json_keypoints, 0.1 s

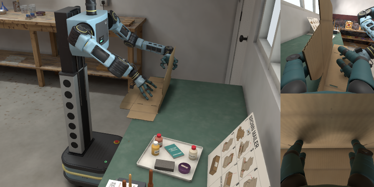R 431 17 787, 72 0 -69, 0 100 0, 112, tips 19 -66 131, 19 66 131, -19 66 131, -19 -66 131. L 519 163 931, 19 -98 -10, -98 -20 8, 46, tips 19 33 131, 19 -29 130, -19 -32 131, -19 33 131. Base. Camera 767 -1582 1619, -22 86 -46, 97 25 1
{"right": {"points": [344.7, 17.6, 870.4, 430.9, -48.8, 787.4, 431.6, 82.9, 787.2], "thumb": [18.7, -66.2, 131.2], "index": [18.6, 66.3, 130.9], "middle": [-18.6, 66.2, 131.1], "ring": [-18.6, -66.3, 131.1]}, "left": {"points": [496.9, 280.1, 943.7, 487.5, 156.5, 933.9, 551.4, 169.4, 928.3], "thumb": [18.8, 33.0, 130.8], "index": [18.6, -28.7, 130.4], "middle": [-18.6, -32.2, 130.7], "ring": [-18.6, 32.6, 131.2]}, "base": [0.0, 0.0, 0.000]}

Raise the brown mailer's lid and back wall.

{"right": {"points": [344.5, 17.2, 863.9, 430.2, -49.4, 780.5, 431.0, 82.3, 780.2], "thumb": [22.1, -65.2, 130.8], "index": [18.6, 64.2, 131.1], "middle": [-18.6, 66.4, 131.0], "ring": [-18.6, -66.5, 130.9]}, "left": {"points": [534.8, 276.2, 931.9, 544.6, 149.1, 944.5, 616.6, 182.2, 902.5], "thumb": [18.8, 48.1, 130.8], "index": [18.6, -48.7, 130.4], "middle": [-18.6, -48.2, 130.7], "ring": [-18.6, 47.6, 131.2]}}
